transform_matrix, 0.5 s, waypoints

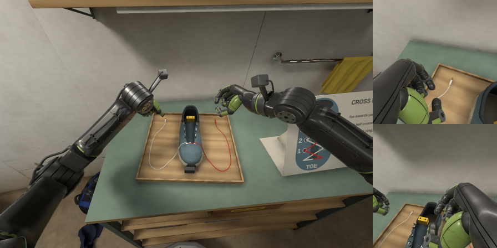R 508 -85 248, 12 71 -70, 99 -1 17, 7, tips 18 31 106, 18 63 108, 6 43 74, -10 40 66, -22 39 59. L 585 120 154, 26 -41 -88, -73 -68 10, 7, tips 18 -31 106, 18 -63 107, 6 -44 74, -10 -40 66, -21 -39 60. Base. Camera 104 1 573, 71 1 -71, 2 -100 0
right matrix: -0.111 0.986 0.124 0.508 0.708 -0.009 0.706 -0.085 0.697 0.166 -0.697 0.248; gripper: 0.007; thumb: 0.018 0.031 0.106; index: 0.018 0.063 0.108; middle: 0.006 0.043 0.074; ring: -0.010 0.040 0.066; little: -0.022 0.039 0.059
left matrix: 0.633 -0.731 0.255 0.585 -0.614 -0.675 -0.408 0.120 0.471 0.102 -0.876 0.154; gripper: 0.007; thumb: 0.018 -0.031 0.106; index: 0.018 -0.063 0.107; middle: 0.006 -0.044 0.074; ring: -0.010 -0.040 0.066; little: -0.021 -0.039 0.060
base: 0.000 0.000 0.000

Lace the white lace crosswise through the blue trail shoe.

right matrix: -0.110 0.986 0.123 0.509 0.708 -0.009 0.706 -0.086 0.697 0.165 -0.697 0.247; thumb: 0.018 0.031 0.107; middle: 0.006 0.043 0.075; little: -0.021 0.039 0.059
left matrix: 0.937 -0.301 0.179 0.669 -0.270 -0.946 -0.181 0.127 0.223 0.121 -0.967 0.044; thumb: 0.018 -0.031 0.107; index: 0.017 -0.063 0.108; middle: 0.006 -0.043 0.074; ring: -0.010 -0.040 0.067
